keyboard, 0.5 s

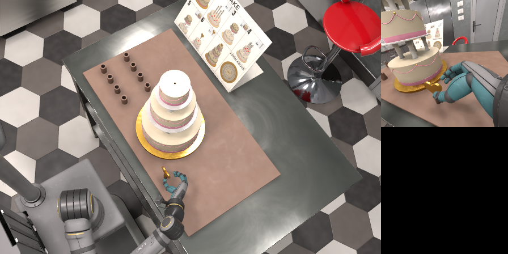R 50 1486 408, -47 56 68, 82 0 57, 32, tips 13 17 104, 18 61 105, 4 62 105. Base. Camera 1570, 8 92 38, 100 -8 0

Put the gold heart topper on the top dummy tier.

> a10 f11 w14
